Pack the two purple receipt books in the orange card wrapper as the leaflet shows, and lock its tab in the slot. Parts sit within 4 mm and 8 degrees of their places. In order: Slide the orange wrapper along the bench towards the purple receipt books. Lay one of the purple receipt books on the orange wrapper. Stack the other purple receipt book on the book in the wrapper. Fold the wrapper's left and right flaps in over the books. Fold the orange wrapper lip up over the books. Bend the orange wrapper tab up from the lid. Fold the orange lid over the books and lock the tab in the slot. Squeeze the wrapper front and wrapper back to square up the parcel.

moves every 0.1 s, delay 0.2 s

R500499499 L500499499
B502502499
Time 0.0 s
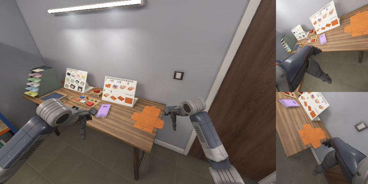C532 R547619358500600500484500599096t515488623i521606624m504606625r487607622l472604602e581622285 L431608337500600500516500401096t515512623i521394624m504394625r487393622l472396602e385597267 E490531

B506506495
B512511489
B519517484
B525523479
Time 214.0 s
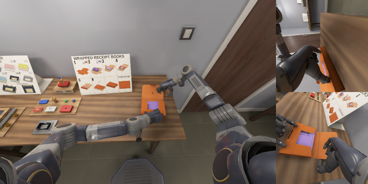C551 R546651364500597478407509536028t516517606i516576607m506544574r490540566l479539560e588599295 L524655329509563577401502510068t512510622i515397624m506456574r490460566l479461560e417615282 E496550

R500516498
R499506494501499500500
R500500492
R500497492
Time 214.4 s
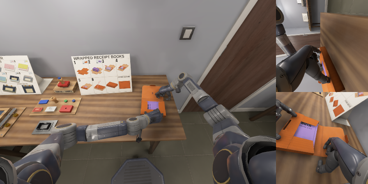C551 R546663364500597477407509536028t516517606i516576607m506544574r490540566l479539560e585602295 L524655329509563577401502510068t512510622i515397624m506456574r490460566l479461560e417615282 E496550

R500494491499499500500
R499492489
R499493489
R499494489
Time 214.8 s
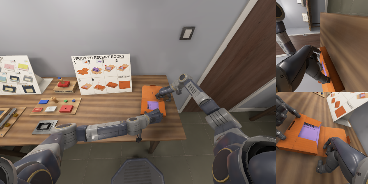C551 R546662361501597478406509534028t516517606i516576607m506544574r490540566l479539560e587604292 L524655329509563577401502510068t512510622i515397624m506456574r490460566l479461560e417615282 E496550

R499497492500499500500
Li508512503
R500500499
hold
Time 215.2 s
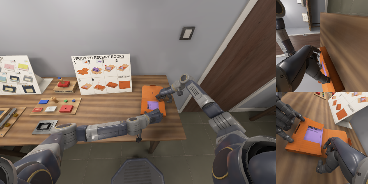C551 R545660356501597478406509534028t516517606i516576607m506544574r490540566l479539560e589605289 L524655329509563577401502510068t512510622i515397624m506456574r490460566l479461560e417615283 E496550

R500499500500499500500
hold
hold
hold
hold
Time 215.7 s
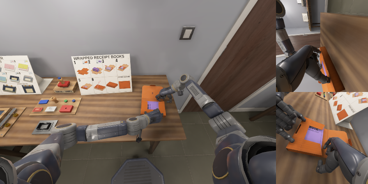C551 R545660356501597478406509532028t516517606i516576607m506544574r490540566l479539560e589605289 L524655329509563577401502510068t512510622i515397624m506456574r490460566l479461560e417615282 E496550

hold
R500501501
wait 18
Lt509499500
hold
hold
hold
Lt508498501
hold
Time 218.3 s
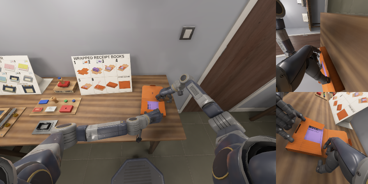C551 R546660357501597478406509532028t516517606i516576607m506544574r490540566l479539560e589605289 L524655329509563577401502510068t512510622i515397624m506456574r490460566l479461560e417615283 E496550

hold
Lt508498501
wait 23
Lt509499500
hold
R500496502501502500500
R500485509502505499500
R501478516503508498500
R500482520503511498500 Lt508498501
R500489521503513498500
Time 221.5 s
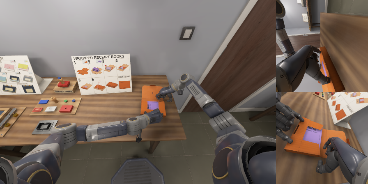C551 R546657358501598479407509536028t516517606i516576607m506544574r490540566l479539560e590605289 L524655329509563577401502510068t512510622i515397624m506456574r490460566l479461560e417615283 E496550

R500493522503516498500e500494506
R499495524502518498500e499493507
R498496525501519497500
R498497527501519497500
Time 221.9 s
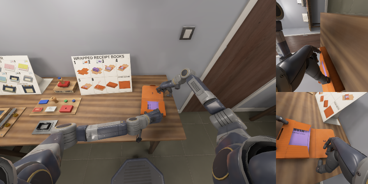C551 R546652368500599483416510554028t516517606i516576607m506544574r490540566l479539560e590602291 L524655329509563577401502510068t512510622i515397624m506456574r490460566l479461560e417615282 E496550

R498498529500519497500
R498500530499518496500
R498504531498517496500
R497509527498515497500
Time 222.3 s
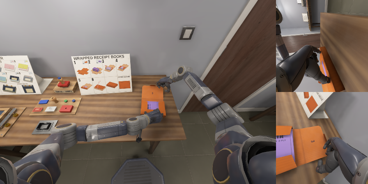C551 R545650380500599483435513575028t516517606i516576607m506544574r490540566l479539560e587598297 L524655329509563577401502510068t512510622i515397624m506456574r490460566l479461560e417615282 E496550

R497516515499511498500
R498519504500506499500
R499515498
R500508495501501500500
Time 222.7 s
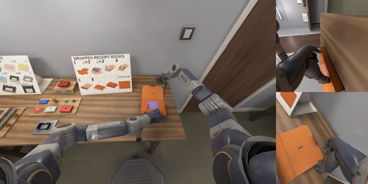C551 R544654390500598480454518587028t516517606i516576607m506544574r490540566l479539560e579595304 L524655329509563577401502510068t512510622i515397624m506456574r490460566l479461560e417615282 E496550

R500504489e510505492
R499499486
R499492490501500501500
R499485492502500501500
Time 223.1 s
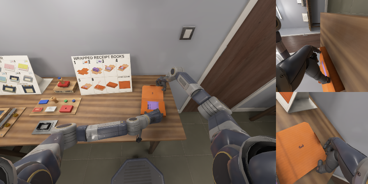C551 R544659388500598481456517588028t516517606i516576607m506544574r490540566l479539560e580597302 L524655329509563577401502510068t512510622i515397624m506456574r490460566l479461560e417615282 E496550

R499480490503500501500
R499477487504500502500 Lt509499501
R500478484504499502500
R500479481503497502500
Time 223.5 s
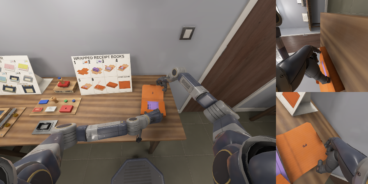C551 R544653384499599484456514589028t516517606i516576607m506544574r490540566l479539560e585599298 L524655329509563577401502510068t512510622i515397624m506456574r490460566l479461560e417615282 E496550

R500481480502493503500e515501487
R500484479500490503500
R501486479499486502500
R501489480498483502500 Lt509498500
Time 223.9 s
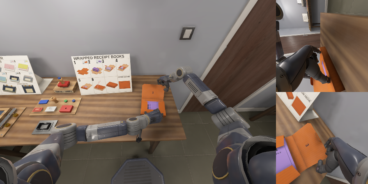C551 R543643376496599489451507587028t516517606i516577607m506544574r490540566l479539560e592600291 L524655329509563577401502510068t512510622i515398624m506456574r490460566l479461560e417615283 E496550

R502493483497482503500
R502495487497485503500
R502497494498492502500 Lt508498501
hold
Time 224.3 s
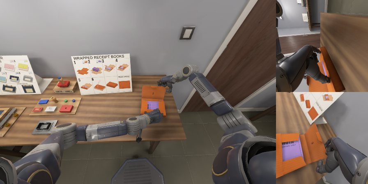C551 R544639368495599486432507573028t516517606i516577607m506544574r490540566l479539560e595600288 L524654329509563577401502510068t512510622i515397624m506456574r490460566l479461560e417615283 E496550

Lt507497501
R499500499500500500500 Lt507497501
Ri499499500
hold
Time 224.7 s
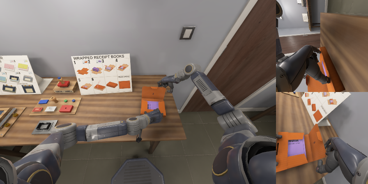C551 R544638366494599484427507568028t516517606i516577607m506544574r490540566l479539560e595599288 L524654329509563577401502510068t512510622i515398624m506456574r490460566l479461560e417615283 E496550

hold
hold
hold
hold
R500500500
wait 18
Ri500499500
R500500499500496500500 Lt508498501
R501499496498490500500
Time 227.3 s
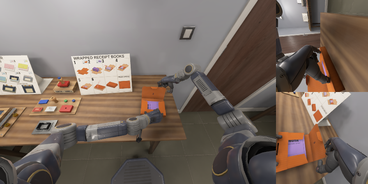C551 R544638366494599484427507568028t516517606i516576608m506544574r490540566l479539560e595599288 L524654329509563577401502510068t512510622i515397624m506456574r490460566l479461560e417615283 E496550

R502500495497485500500
R503504495497482500500
R502512497498482501500i500500499e493494511
R501525499498485501500e490498510
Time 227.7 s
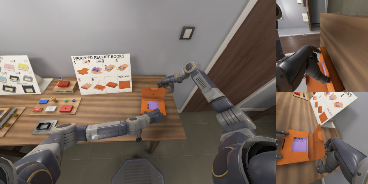C551 R545638365497598480417509555028t516517606i516576608m506544574r490540566l479539560e594598291 L524654329509563577401502510068t512510623i515398624m506456574r490460566l479461560e417615283 E496550

R501536500498489501500e486504508
R500543502e485510505
R500542502500498500500e486511503 Lt508499500
R501536501i500500501e489509502
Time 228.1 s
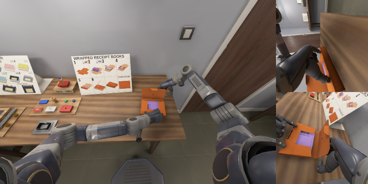C551 R546650364500597477407508537028t516517606i516576607m506544574r490540566l479539560e590597295 L524655329509563577401502510067t512510623i515397624m506456574r490460566l479461560e417615282 E496550

R500524499
R499512496 Lt507499500
R499503493501499500500
R500498492
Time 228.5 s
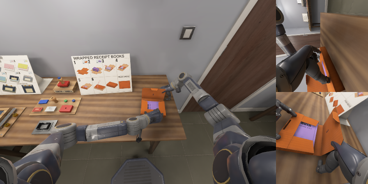C551 R546663364500597477407509536028t516517606i516576608m506544574r490540566l479539560e585601296 L524654329509563577401502510068t512510622i515397624m506456574r490460566l479461560e417615282 E496550

R500495491 Lt507498501
R499494489500499500500
R498494486
R498495483499498499500
